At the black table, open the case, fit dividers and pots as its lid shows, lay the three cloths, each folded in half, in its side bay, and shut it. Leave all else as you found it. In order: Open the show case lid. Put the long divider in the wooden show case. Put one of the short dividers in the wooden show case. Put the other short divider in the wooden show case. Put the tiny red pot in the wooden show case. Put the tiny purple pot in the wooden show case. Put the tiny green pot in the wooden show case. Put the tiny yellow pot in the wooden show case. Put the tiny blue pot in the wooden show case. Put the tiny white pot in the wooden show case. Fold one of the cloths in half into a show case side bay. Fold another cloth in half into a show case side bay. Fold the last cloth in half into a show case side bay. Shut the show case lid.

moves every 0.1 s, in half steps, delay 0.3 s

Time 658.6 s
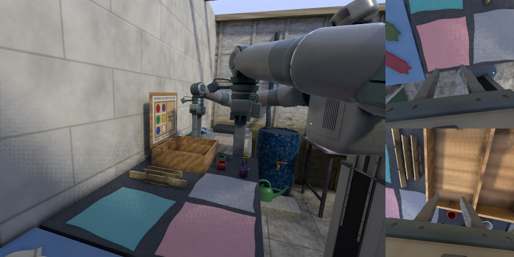C511 R509563510501598479535519592059e578515573 L534549376500600500530500595059e558494295

R484480495514496501500e471460480
R486480499514498501500e473464480
R487480500513498502500e477462483
R488482502512498500500e480466484
R489484501510498501500e479472482
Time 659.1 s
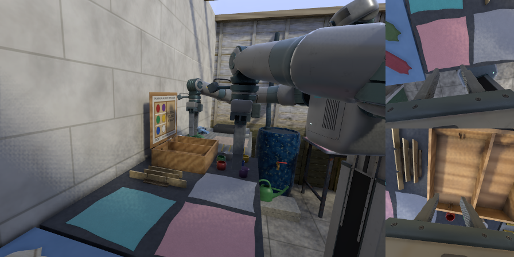C511 R505560509501599488532511594059e571506568 L534549376501600500530500595059e558494295

R492486502510498501500e482474484
R495488503
R495488503505500502500
R496490502504500500500
hold
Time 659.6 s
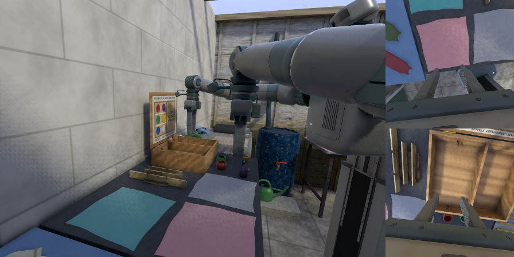C511 R502557509501600497530502595059e567499565 L534549376500600500530500595059e558494295

hold
R502498499501500502500
hold
R503498501
hold
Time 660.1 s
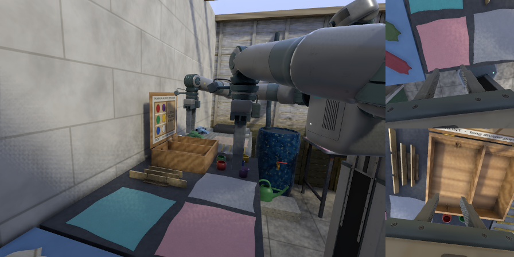C511 R501556509501600500530500595059e566497564 L534549376501600500530500595059e558494295

hold
R492502481
R480508463500500500496
R466514441
R458520427500500500495
R452522417e439508426
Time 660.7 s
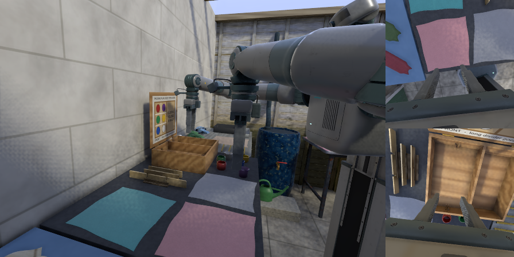C511 R501556509500600500530500595059e566497564 L534549376500600500530500595059e558494295

R449524410500500500497e436506416
R448524408
R447526406500500500496
R445524407
R445526407499498503496
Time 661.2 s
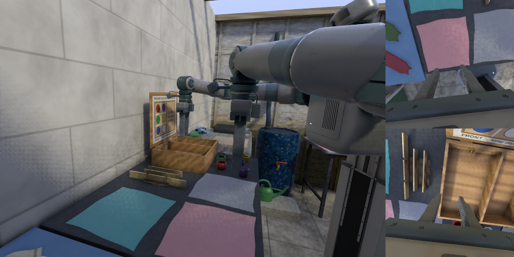C511 R492560494501600500530500595048e555498551 L534549376501600500530500595059e558494295

R447528406
R449532407499500503496
R451538410
R452546412501500502495
R457554416
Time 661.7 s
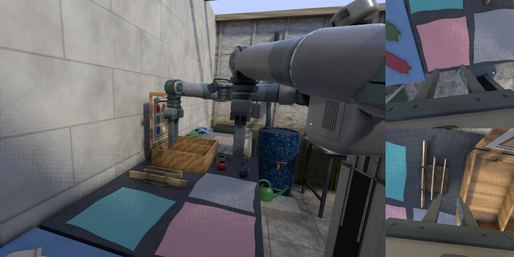C511 R480566474501600500530500595040e543501532 L534549376500600500530500595059e558494295

R461562421
R471576438
R481588456
R489592476
R495586491
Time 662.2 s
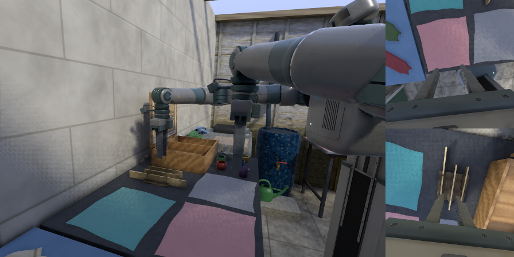C511 R470575457501600500530500595031e536506509 L534549376500600500530500595059e558494295

R500572500
R503556501
R503532501
R504516503
hold
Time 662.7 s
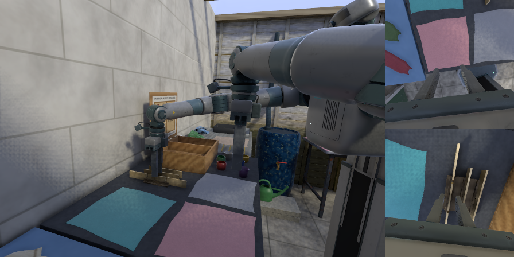C511 R466594450501600500530499595031e536515498 L534549376500600500530500595059e558494295

hold
hold
hold
hold
R502496504
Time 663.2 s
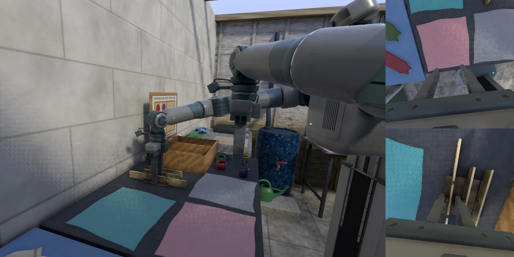C511 R466599450500600500530500596031e536518498 L534549376501600500530500595059e558494295

R503496505
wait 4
R503498501500500500469
hold
hold
hold
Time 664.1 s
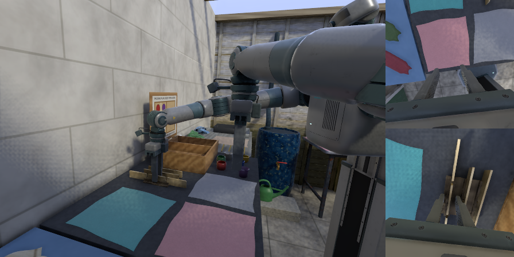C511 R466599450500600500530500596031e536518498 L534549376501600500530500595059e558494295

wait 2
R504478503
R504458503
R506434506498500501500
R513422511
R526416522
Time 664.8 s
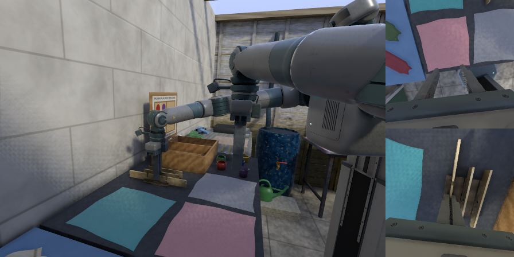C511 R466597450500600500530500595004e536518498 L534549376501600500530500595059e558494295

R540418535
R550424546
R555428555
R553438564
R552448574
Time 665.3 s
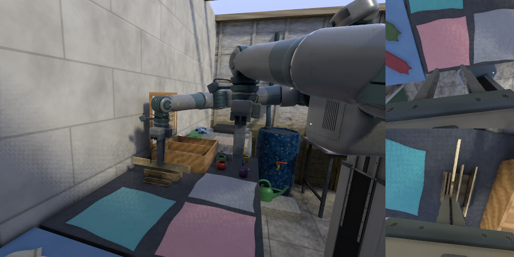C511 R470582454499600500530500595004e536510508 L534549376501600500530500595059e558494295

R548466583
R542478593
R537488598
R533492598
R533494598
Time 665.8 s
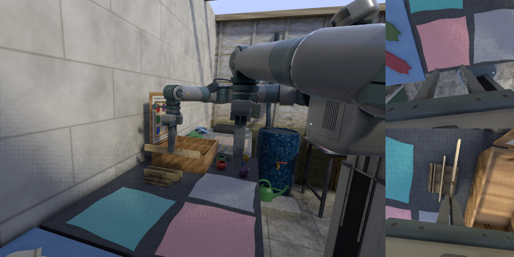C511 R480571467499600500530501596004e541504527 L534549376501600500530500595059e558494295

R533494598
R533494598
R533494598
R531496599
R532498596
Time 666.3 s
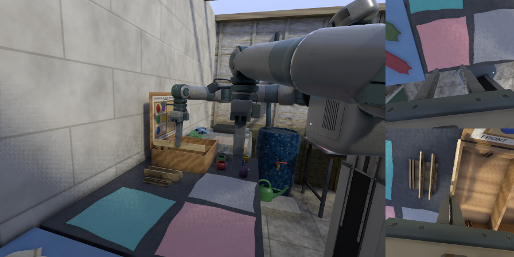C511 R487570489500600500530501596004e550503545 L534549376501600500530500595059e558494295

R526506586
R520518571
R510528544
R505532522
R501524506
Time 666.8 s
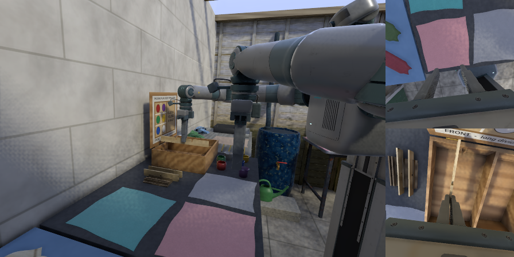C511 R493570509500600499530501596004e561503559 L534549376501600500530500595059e558494295

R501512502
hold
hold
hold
hold
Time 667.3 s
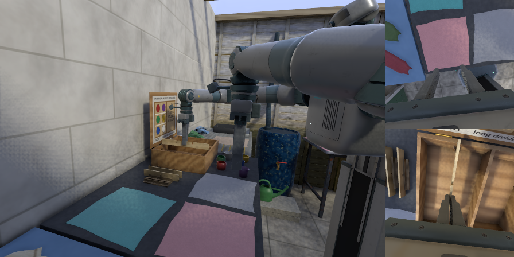C511 R494575513500600500530500595004e564505562 L534549376501600500530500595059e558494295

hold
R503498496
hold
R503498496
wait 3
R500498500
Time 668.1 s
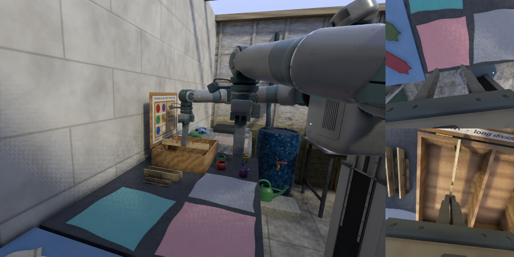C511 R494575513500600500530500596004e564505562 L534549376501600500530500595059e558494295

R499500498500502500500
R499504498
R499508498
R499510498
R500510500
R502512499
R502512499
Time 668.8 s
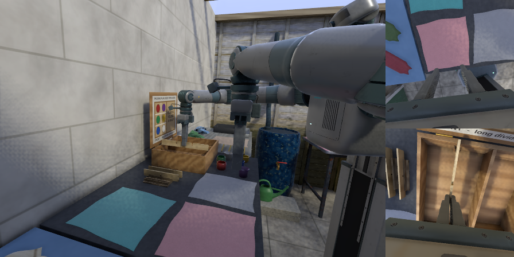C511 R493576513500600500530500595004e564506562 L534549376501600500530500595059e558494295

R502512499
R503512501
R503512501
R503512501
R502512499
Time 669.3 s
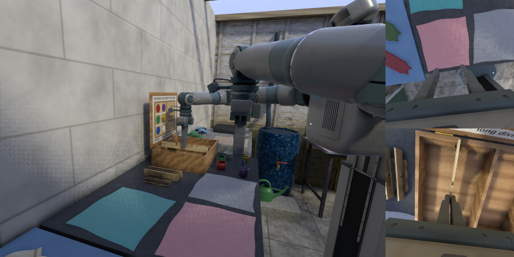C511 R493579512500600500530500595004e563507561 L534549376501600500530500595059e558494295

R502512499
R502512499
R502512499
R502512499
R502512499
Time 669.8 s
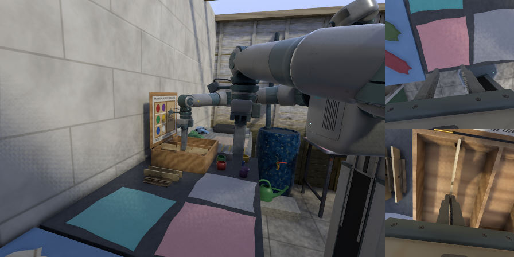C511 R493582513500600500530500595004e564509561 L534549376501600500530500595059e558494295

R502512499
R502512499
R502512499
R502512499
R502512499
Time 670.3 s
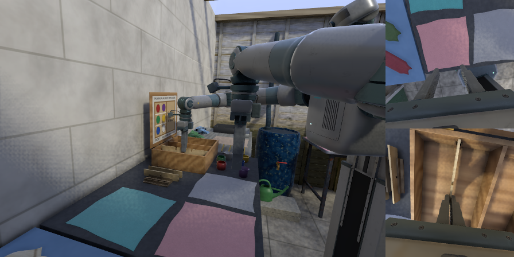C511 R493585513500600500530500595004e563510561 L534549376501600500530500595059e558494295

R504514498
R504514498
R502512499
R502510499
R502510499
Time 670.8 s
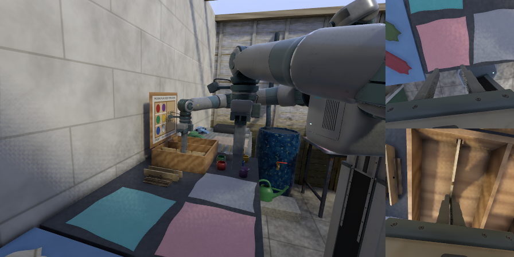C511 R493589512500600500530500595004e563512561 L534549376501600500530500595059e558494295

R502508499
R503510501
hold
R502498499
hold
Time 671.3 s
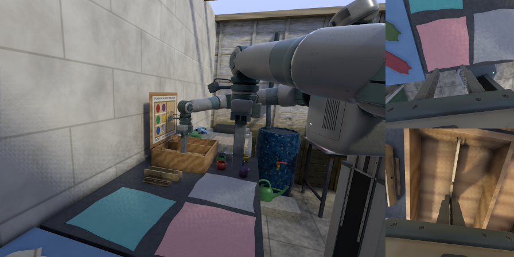C511 R493590512500600500530500595004e563513560 L535549376500600500530500595059e558494295

hold
hold
hold
hold
R502502499
R502506499
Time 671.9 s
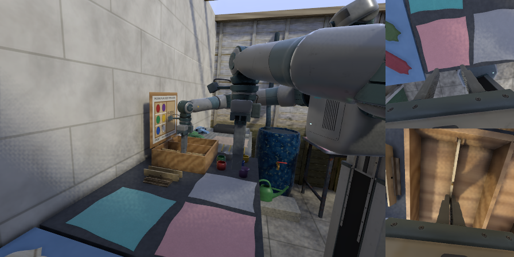C511 R493590512500600500530500595004e563513560 L534549376501600500530500595059e558494295

R502510499
R502514499
hold
R503516501
hold
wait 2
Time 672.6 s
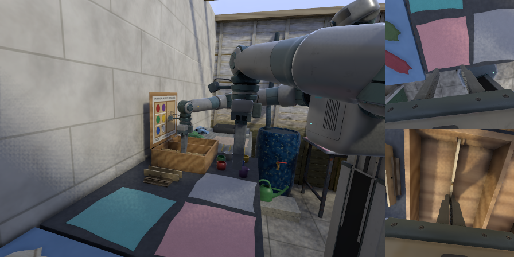C511 R493590512500600500530500595004e563513560 L535549376500600500530500595059e558494295

hold
R500500500
hold
hold
hold
R503498501
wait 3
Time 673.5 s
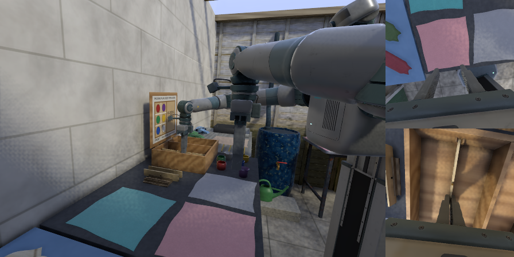C511 R493590513500600500530500595004e563513560 L534549376501600500530500595059e558494295

hold
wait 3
R502498499500500500524
hold
hold
hold
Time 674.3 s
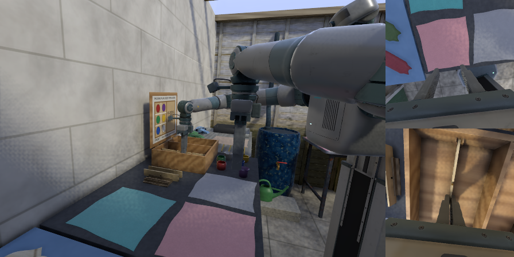C511 R493590513500600500530500595004e564513560 L534549376500600500530500595059e558494295

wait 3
R502488499
R504474498
R504446498
R502426495
R490418478
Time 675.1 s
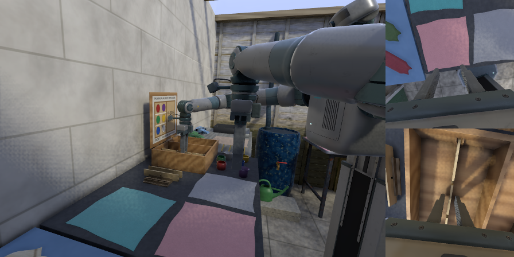C511 R493589513500600500530500595028e563513560 L534549376501600500530500595059e558494295

R477426458
R464450433
R455472417
R452488408
R451494406
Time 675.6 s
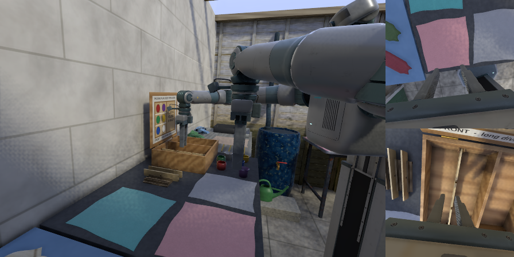C511 R491575508500600499530501595028e561507559 L535549376500600500530500595059e558494295

R448496405
R449496407501500502500
R448496405
R449498407
R449502407
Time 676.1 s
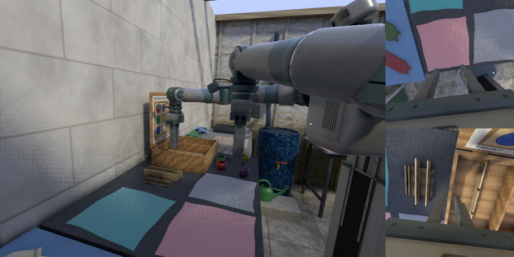C511 R480573489501600500530500595028e549506543 L534549376501600500530500595059e558494295

R451512410
R457534421
R465560435
R474582457
R483592473
